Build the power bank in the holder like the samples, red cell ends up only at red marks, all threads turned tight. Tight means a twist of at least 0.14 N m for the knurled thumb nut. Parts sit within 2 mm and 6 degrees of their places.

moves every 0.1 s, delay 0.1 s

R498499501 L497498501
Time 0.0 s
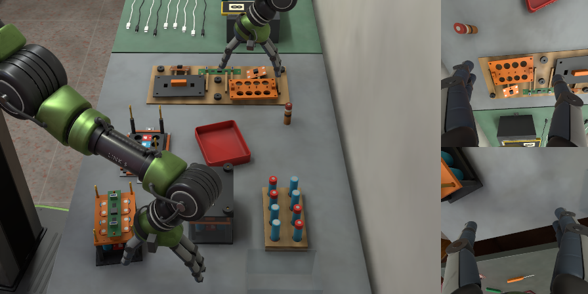C544 R469732404500600500598500481126t500425646i512574647m488574647e414649440 L518722552500600500402500519126t500575645i512426647m488426647e457631564

R503495499499499497500
R510488495497497494500
R515480493495491491500
R517474493493485489500
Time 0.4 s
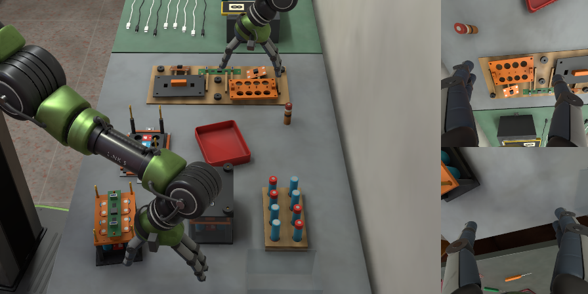C544 R471731403503600499598496483126t500425646i512574647m488574647e414650441 L518722552500600500402500519126t500575645i512426647m488426647e458630564

R512472497493477491500
R506471502493470494500
R498473508494466499500
R490475513495463503500
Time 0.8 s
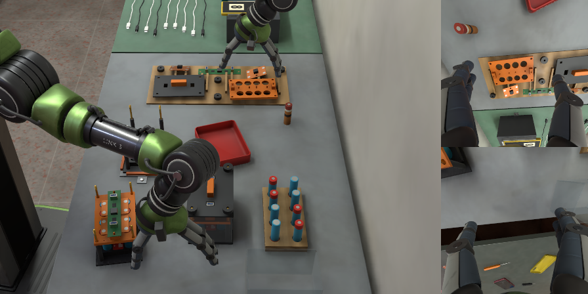C544 R476723401513599494599487504126t500425646i512574647m488574647e409655445 L518722552500600500402500519126t500575645i512426647m488426647e458629564

R483477517496462506500
R477478522498462508500
R472479526500462510500
R467479530502462511500
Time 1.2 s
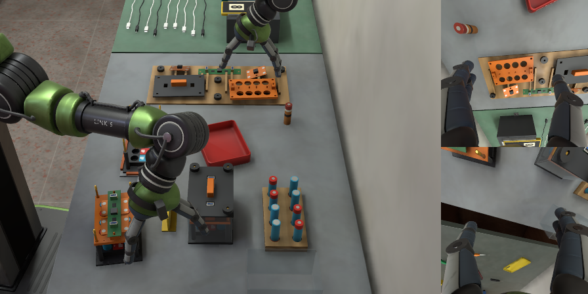C544 R472716406511599495590492543126t500425646i512574647m488574647e402661452 L518722552500600500402500519126t500575645i512426647m488426647e458629564

R468481529502462510500
R473482527502462508500
R479484522501462505500
R484485518500462503500
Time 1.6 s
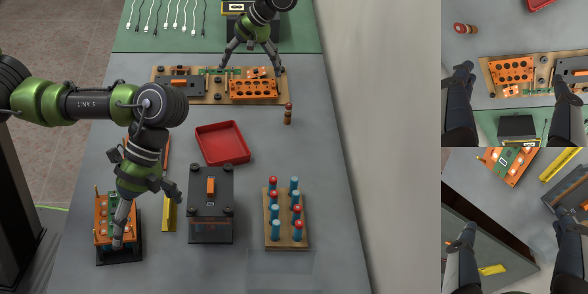C544 R462709416502600500561499579126t500425646i512574647m488574647e392667459 L518722552500600500402500519126t500575645i512426647m488426647e458629564

R487486515500464501500
R490487513500468501500
R492490511500474500500
R493492509500479500500
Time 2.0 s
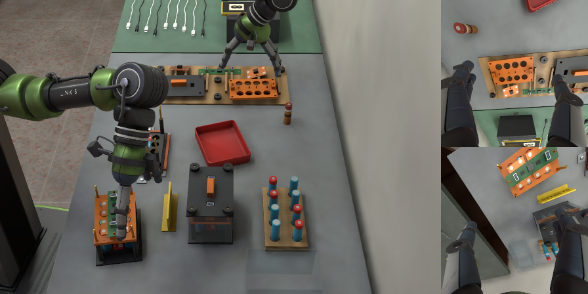C544 R458705421500600500527500596126t500425646i512574647m488574647e383670463 L518722552500600500402500519126t500575645i512426647m488426647e458629564

R495494506500485500500
hold
hold
hold
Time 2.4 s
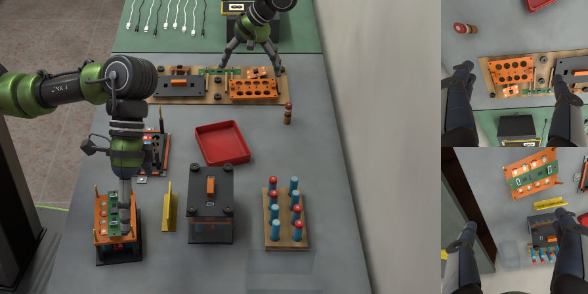C544 R457704423500600500512500599126t500425646i512574647m488574647e379671465 L518722552500600500402500519126t500575645i512426647m488426647e458629564

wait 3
R498499501
hold
R498499501
hold
hold
L500500501498505497500
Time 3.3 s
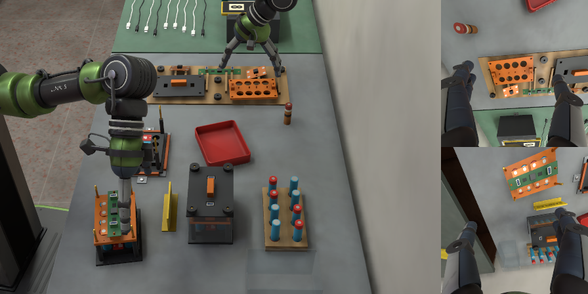C544 R457703423500600500511500599126t500425646i512574647m488574647e379672465 L518722552500600500402500519126t500575645i512426647m488426647e458629564

L503502502496510495500
L506504504493517492500
L508503505492523490500
L507503507491530489500
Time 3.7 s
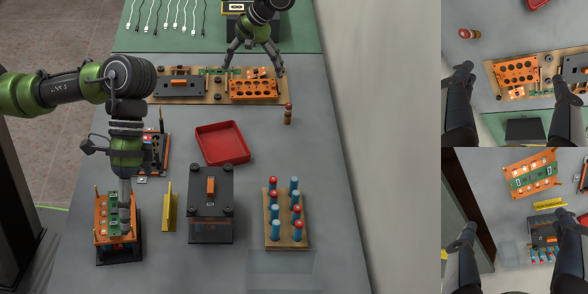C544 R457703423500600500511500599126t500425646i512574647m488574647e379672465 L520723553505600495405506530126t500575645i512426647m488426647e455634565

L505501510491535487500
L499498514493541487500
L491494519495545488500
L481489525499548489500
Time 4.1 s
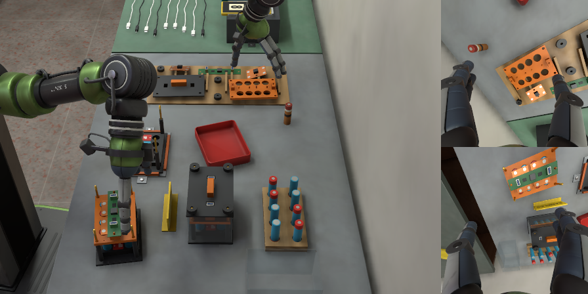C544 R457703423500600500511500599126t500425646i512574647m488574647e379672465 L522723555513597482425522562126t500575645i512426647m488426647e445646568

L471484531502549491500
L461479537507549493500
L453474542511548496500
L448471545514545499500
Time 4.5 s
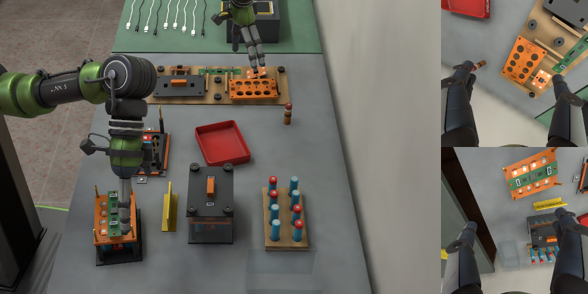C544 R457703423500600500511500599126t500425646i512574647m488574647e379672465 L514718565512597477470526592126t500575645i512426647m488426647e429660573

L447469545516540501500
R499499500 L450470542516533502500
L454472537515527503500
L462476531512520503500
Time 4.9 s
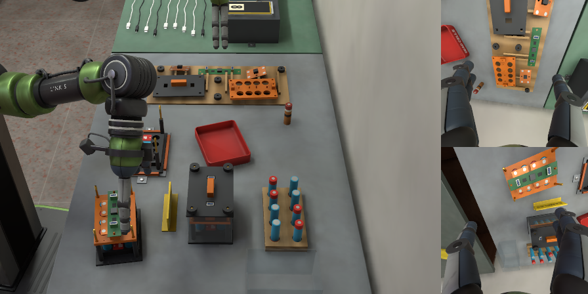C544 R457703423500600500511500599126t500425646i512574647m488574647e379671465 L500710578505599487507512599126t500575645i512426647m488426647e411669576

L470481524510515503500
L481487515
L489493508504505502500
hold
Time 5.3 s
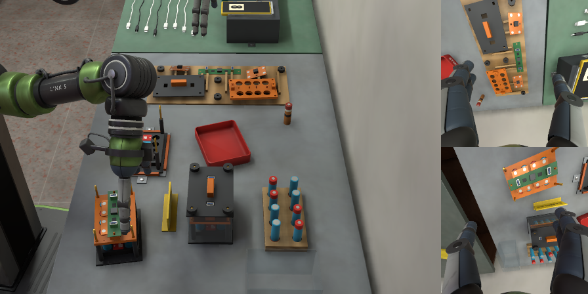C544 R457703423500600500511500599126t500425646i512574647m488574647e379671465 L489704587501600499527501596126t500575645i512426647m488426647e401671578

hold
L499499500500500500500
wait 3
L498499500
hold
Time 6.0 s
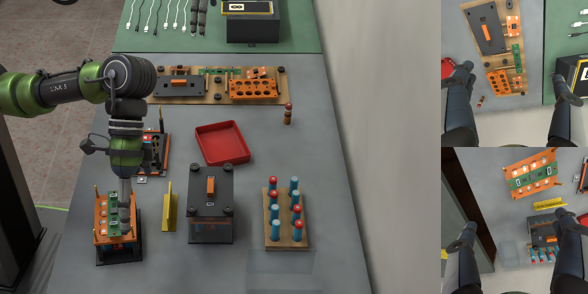C544 R457703423500600500511500599126t500425646i512574647m488574647e379671465 L489703587500600500528500596126t500575645i512426647m488426647e401672578

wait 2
B501500500
B507500500
B519501500
B532502500
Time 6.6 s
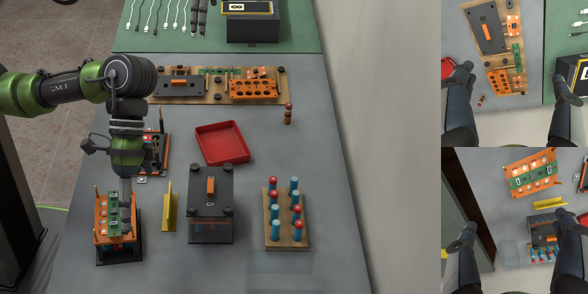C544 R458703423500600500511500599126t500425646i512574647m488574647e380671465 L489703587500600500528500596126t500575645i512426647m488426647e402672577

B539502501
B541502501
B537502500
B527502500
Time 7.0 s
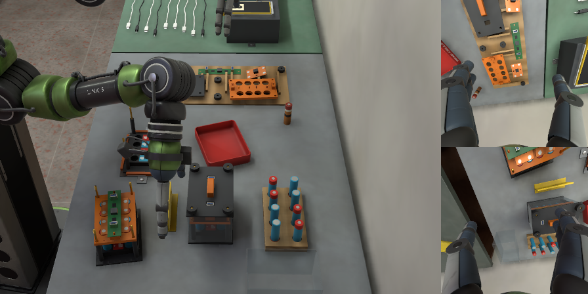C544 R476704420499600500510500599126t500425646i512574647m488574647e396671462 L508704585500600500527500596126t500575645i512426647m488426647e417672575

B513501500
hold
hold
hold
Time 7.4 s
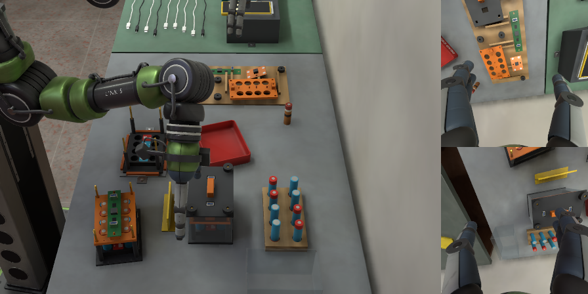C544 R481703420499600500510500599126t500425646i512574647m488574647e402672462 L513704584500600500527500596126t500575645i512426647m488426647e424672575

hold
hold
hold
hold
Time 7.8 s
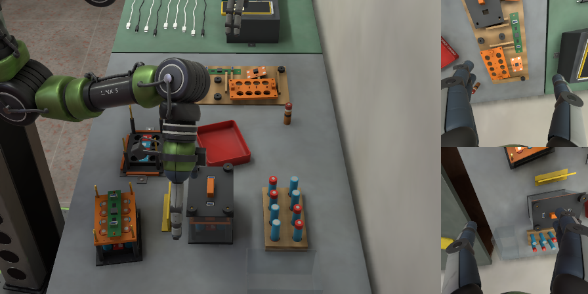C544 R480703420500600500510500599126t500425646i512574647m488574647e403671461 L511703584500600500527500596126t500575645i512426647m488426647e424672574

hold
hold
hold
hold
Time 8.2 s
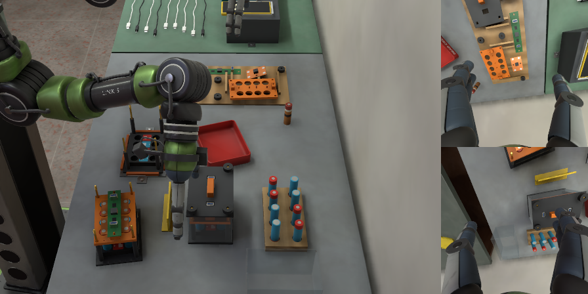C544 R480703420500600500510500599126t500425646i512574647m488574647e403672462 L512703584500600500527500596126t500575645i512426647m488426647e424672574

hold
hold
R499501500 L499501500
R498505500e500506500 L498505500e500506500
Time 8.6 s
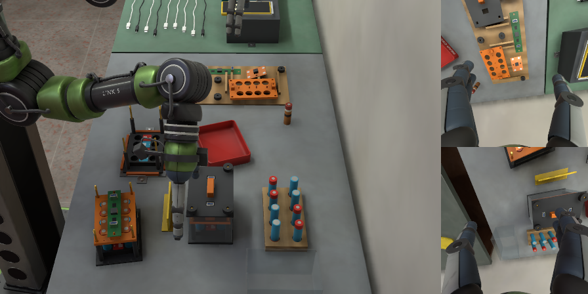C544 R480703420499600500510500599126t500425646i512574647m488574647e403671461 L512703584500600500527500596126t500575645i512426647m488426647e424672574

R497513500e501514500 L497513501e501514500
R498520500e501521500 L498520500e501521500
R499520500e502522500 L499520500e502522500
R500514500e502516500 L500514500e502516500
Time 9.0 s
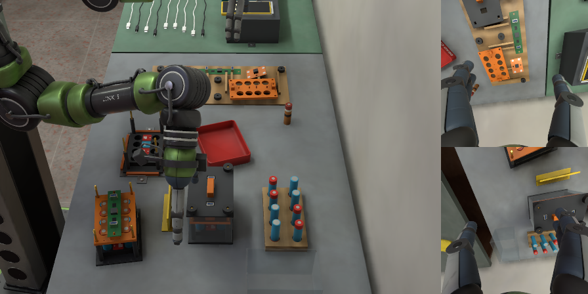C544 R480707420500600500510500599126t500425646i512574647m488574647e403675462 L511707584500600500527500596126t500575645i512426647m488426647e424675574

hold
hold
hold
R498500501
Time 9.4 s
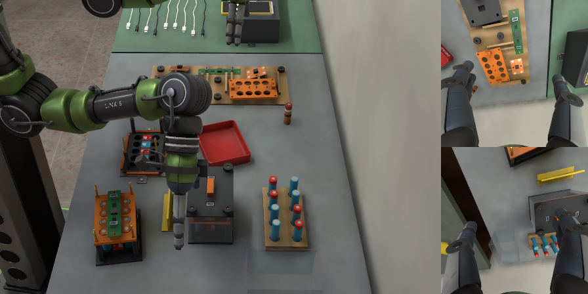C544 R480710420500600500510500599126t500425646i512574647m488574647e403679461 L512710584500600500527500596126t500575645i512426647m488426647e424679574

hold
hold
R509503503t500502500i500498500m500498500
R520506506501500500500t500511500i500489500m500489500
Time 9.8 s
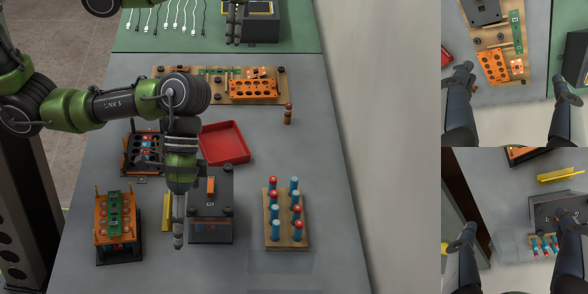C544 R480711420500600500511500599126t500425646i512574647m488574647e403679462 L512710584500600500527500596126t500575645i512426647m488426647e424679574

R534509509t500512500i500488500m500488500
R545512512502500499500t500511500i500489500m500489500
R556515514503500499500t500510499i500490499m500490499
R563518517503500499500t500511500i500489500m500489500
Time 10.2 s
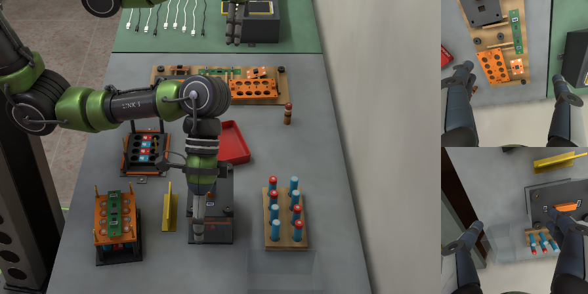C544 R489713422499600501511499599108t500437646i512562647m488562647e410677461 L512710584500600500527500596126t500575645i512426647m488426647e424679574

R567519518503500499500t500511500i500489500m500489500
R567519518503500499500t500512500i500488500m500488500
R562517517503500499500t500511500i500489500m500489500
R553516515t500511500i500489500m500489500
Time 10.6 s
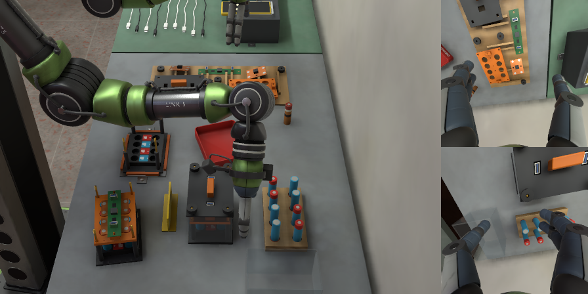C544 R513720428500600505511495599079t500451646i512548647m488548647e427669459 L512710584500600500527500596126t500575645i512426647m488426647e424679574

R538517511502500499500t500511500i500488500m500488500
R524518507t500512500i500488500m500488500
R512514504t500512500i500488500m500488500
R504508502t500512500i500488500m500488500
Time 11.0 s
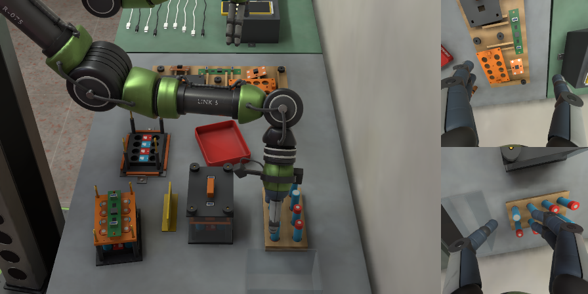C544 R525726431500600507511493599053t500464646i512534647m488534647e441660458 L512710584500600500527500596126t500575645i512426647m488426647e424679574

Rt500513500i500488500m500488500
Rt500504499i500497499m500497499
Rt500511497i500492498m500492498
Rt500502500i500498500m500498500
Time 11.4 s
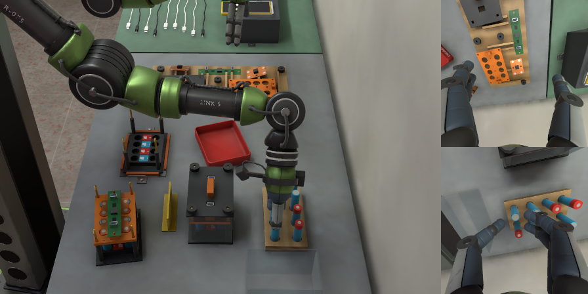C544 R526727431500600507510493599031t500476645i512524647m488524647e443659458 L512710584500600500527500596126t500575645i512426647m488426647e424679574

Rt500509498i500493499m500493499
Rt500500501i500499501m500499501
Rt500504499i500497499m500497499
Rt500510497i500492498m500492498
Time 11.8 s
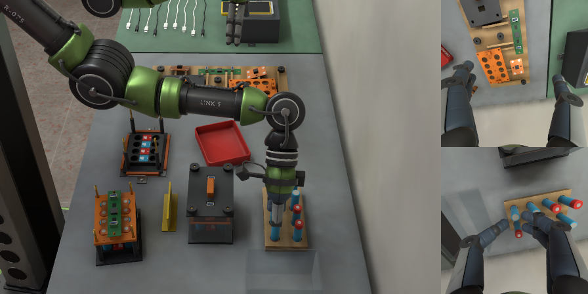C544 R526728431500600507510493599020t500482644i512519646m488519646e442659458 L512710584500600500527500596126t500575645i512426647m488426647e424679574

Rt500498501i500500501m500500501
hold
hold
Ri500502500m500502500
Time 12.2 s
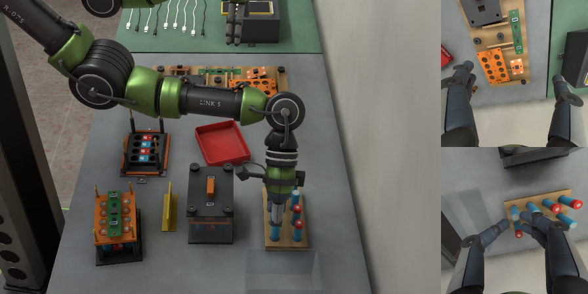C544 R526727431500600507510493599017t500483644i512517646m488517646e442659458 L512710584500600500527500596126t500575645i512426647m488426647e424679574

hold
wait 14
R500508500
R500516501500500499500
R500520501
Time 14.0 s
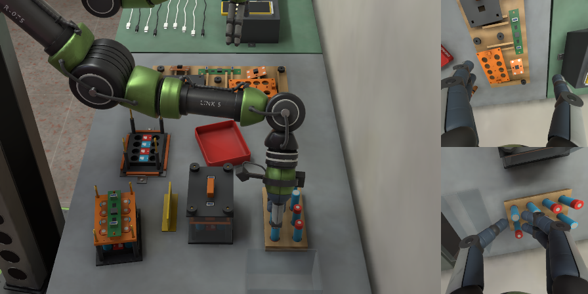C544 R526729431500600507510493599022t500480645i512519646m488519646e443658458 L512710584500600500527500596126t500575645i512426647m488426647e424679574

R500519501t500504500i500496500m500496500
R499512500t500505500
Ri500496500m500496500
R498502500t500505500i500495500m500495500
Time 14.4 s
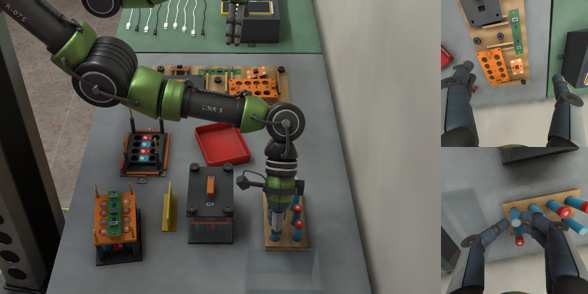C544 R526734432501600507510493599016t500483645i512516646m488516646e444657458 L512710584500600500527500596126t500575645i512426647m488426647e424679574

Rt500505500
Rt500505500i500495500m500495500
Rt500502499i500498499m500499499
Rt500507497i500495498m500495498
Rt500511494i500491496m500492496
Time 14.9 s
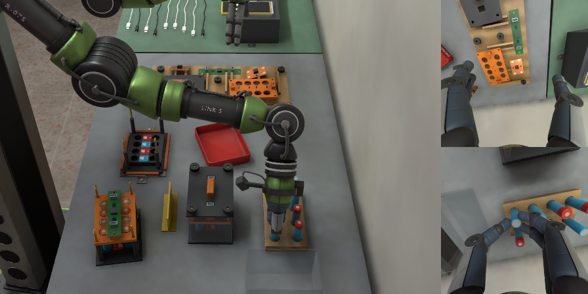C544 R526735431501600507510493599010t500487646i512514647m488514647e444657458 L512710584500600500527500596126t500575645i512426647m488426647e424679574

Rt500512494m500491496
R499499500t500512495i500490496m500490496
hold
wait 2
R499497500
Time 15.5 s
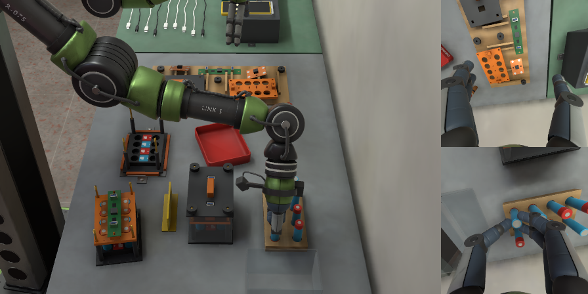C544 R526735432501600507510493599008t500488645i512513646m488513646e444657458 L512710584500600500527500596126t500575645i512426647m488426647e424679574

R499489500
R498479500
R497466501
R494455504500499500500
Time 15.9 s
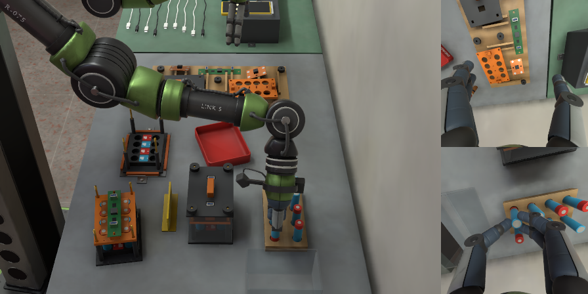C544 R526732431501600507510493599008t500488645i512513646m488513646e443658458 L512710584500600500527500596126t500575645i512426647m488426647e424679574

R487444509500496500500
R477439516500493500500
R463443526500488500500
R451453535500484501500
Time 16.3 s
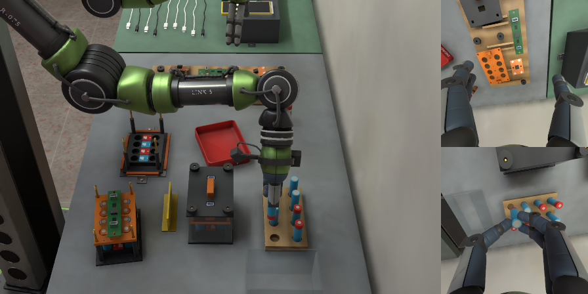C544 R522714434501600507506493600008t500488645i512513646m488513646e438662460 L512710584500600500527500596126t500575645i512426647m488426647e424679574

R440467543501480501500
R434479547501479501500
R431489550501477501500
R430494550501477501500
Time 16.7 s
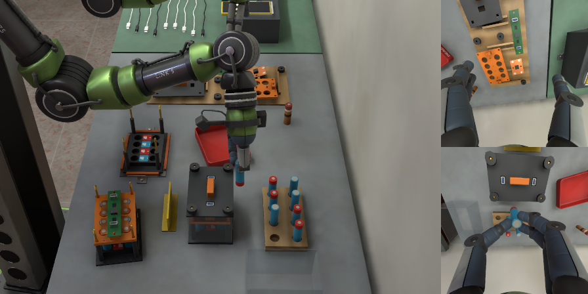C544 R505704448500600507486493599008t500488645i512513646m488513646e422672465 L512710584500600500527500596126t500575645i512426647m488426647e424679574

R430496550500477501500
R430497550500477501500
R430497551500476501500
R430497551501476501500
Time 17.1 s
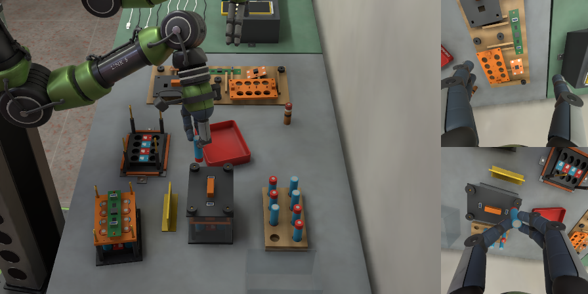C544 R483703464498600507462493592008t500488645i512513646m488513646e401679469 L512710584500600500527500596126t500575645i512426647m488426647e424679574

R430497550501476501500
R430498550501477501500
R432503548501478501500
R437509545501479501500
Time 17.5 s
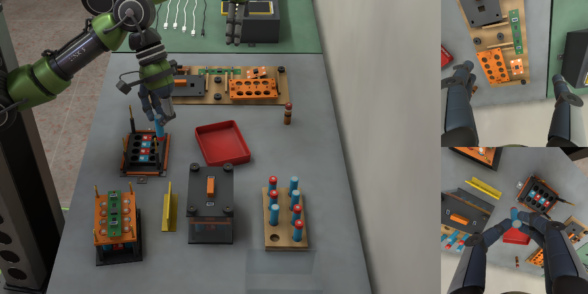C544 R465702478496600506442493581008t500488645i512513646m488513646e381681468 L512710584500600500527500596126t500575645i512426647m488426647e424679574

R449522536501483501500
R464533526501487501500
R478537515
R489535508
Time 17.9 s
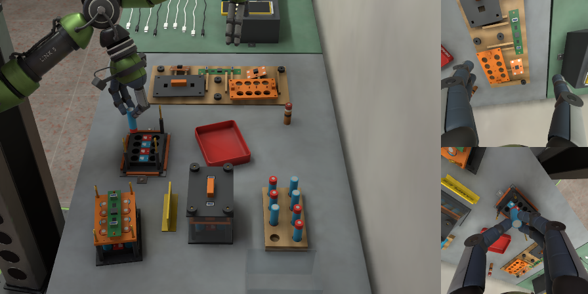C544 R447709491494600505426492567008t500488645i512513646m488513646e368680460 L512710584500600500527500596126t500575645i512426647m488426647e424679574

R494524503
hold
hold
hold
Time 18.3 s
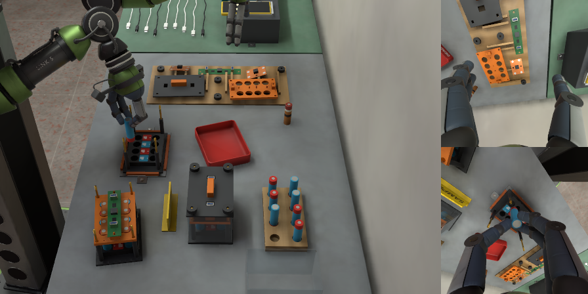C544 R445716493493600506425491566008t500488645i512513646m488513646e364679457 L512710584500600500527500596126t500575645i512426647m488426647e424679574

hold
Rt500510496i500489496
hold
hold
R500507500
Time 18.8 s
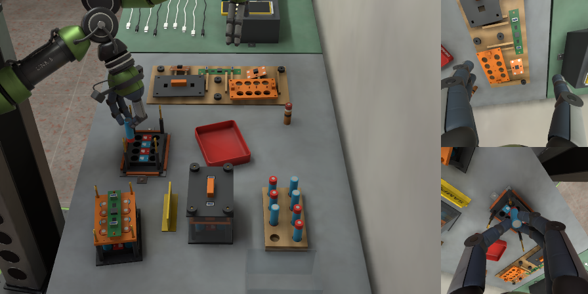C544 R445716493493600506425491566008t500488645i512513646m488513646e364679457 L512710584500600500527500596126t500575645i512426647m488426647e424679574

R501516500
R501526500
R500530500
R499529500
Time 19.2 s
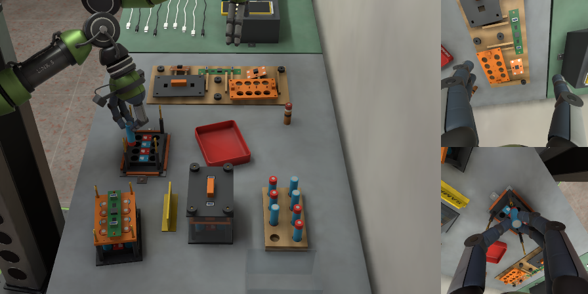C544 R445720493493600506425491566008t500488645i512513646m488513646e364679457 L512710584500600500527500596126t500575645i512426647m488426647e424679574

R499525499
R499519500
R499513500
R499509500
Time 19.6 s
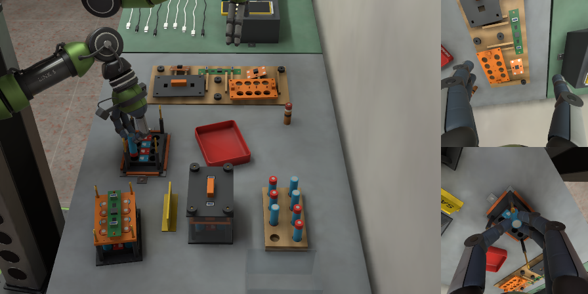C544 R446728493493600506425491566008t500488645i512513646m488513646e363679456 L512710584500600500527500596126t500575645i512426647m488426647e424679574

R499507500
R499505500
R499504500
hold
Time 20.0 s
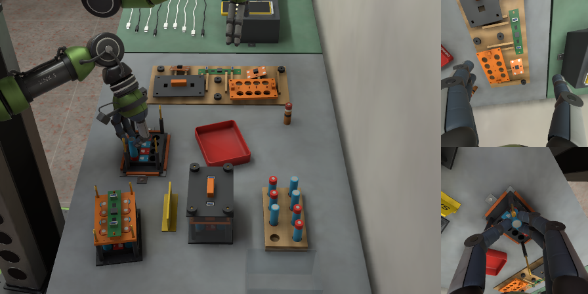C544 R446731493493600506425491566008t500488645i512513646m488513646e363679456 L512710584500600500527500596126t500575645i512426647m488426647e424679574

hold
hold
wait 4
R499502500
R499505500
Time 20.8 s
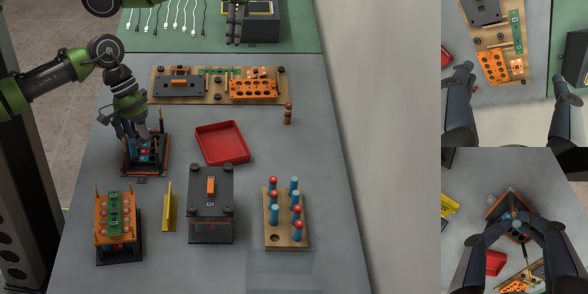C544 R446732493493600506425491566008t500488645i512513646m488513646e362679456 L512710584500600500527500596126t500575645i512426647m488426647e424679574

R499506500
R499505500t500508497i500492497m500493498
R499503500t500503499i500497499m500498499
Rt500499500i500501500m500501500
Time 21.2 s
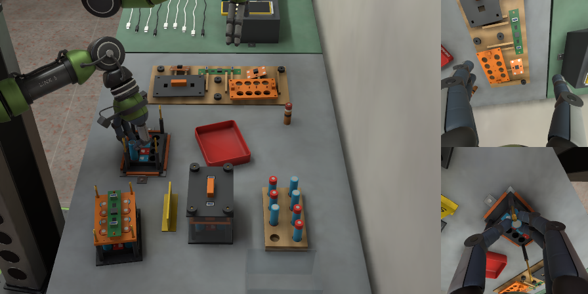C544 R446734493493600506425491566008t500488645i512513646m488513646e362679456 L512710584500600500527500596126t500575645i512426647m488426647e424679574

Rt500498500i500502500m500502500
Rt500497500i500503500m500503500
Rt500496500i500504500m500504500
Rt500496500i500504500m500504500
Rm500502500
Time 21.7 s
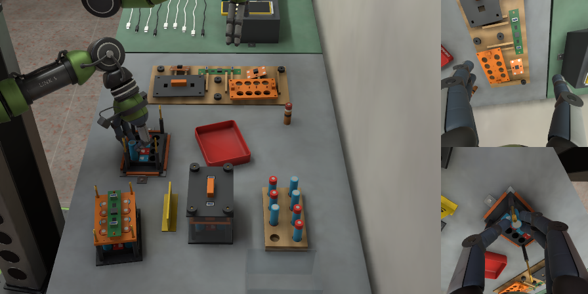C544 R446734493493600506425491566016t500484645i512517646m488517646e362679456 L512710584500600500527500596126t500575645i512426647m488426647e424679574

Rt500497500m500501500
Rm500501500
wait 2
R499498500
R500489499
R501477499
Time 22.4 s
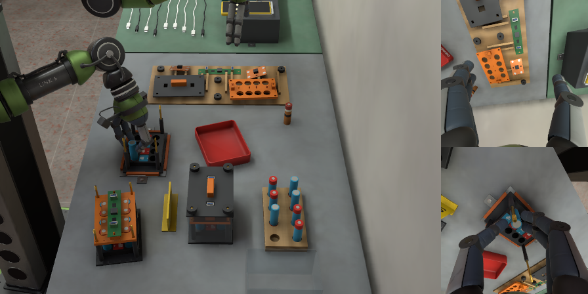C544 R446734493493600506425491566022t500480645i512519646m488519646e362679456 L512710584500600500527500596126t500575645i512426647m488426647e424679574

R506463497
R514455495
R532457489
R550464483
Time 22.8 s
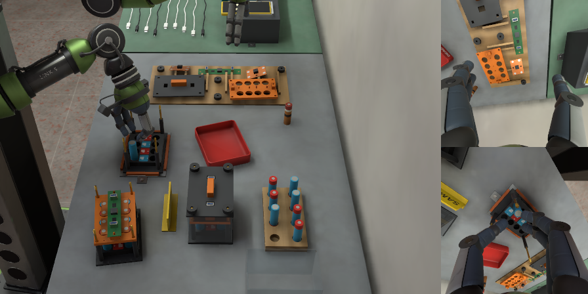C544 R448723492494600506425491566022t500480645i512519646m488519646e364679457 L512710584500600500527500596126t500575645i512426647m488426647e424679574

R565477477
R573487474499500499500
R577494473
R578497472
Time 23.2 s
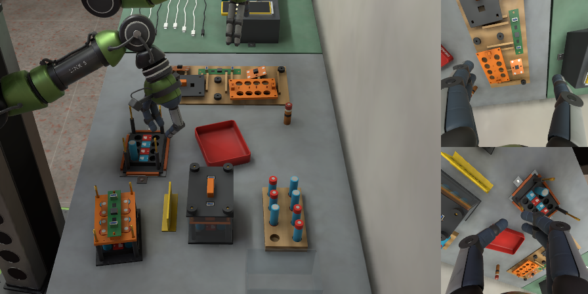C544 R468716485493600506425491566022t500480645i512519646m488519646e377681466 L512710584500600500527500596126t500575645i512426647m488426647e424679574

R579498472
R579499471
R579499471
R578499472499499498500
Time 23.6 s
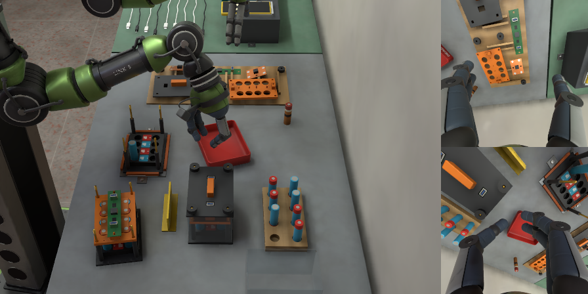C544 R493716476493600505425491566022t500480645i512519646m488519646e398680471 L512710584500600500527500596126t500575645i512426647m488426647e424679574

R577500473
R573503475
R561512479
R546522484
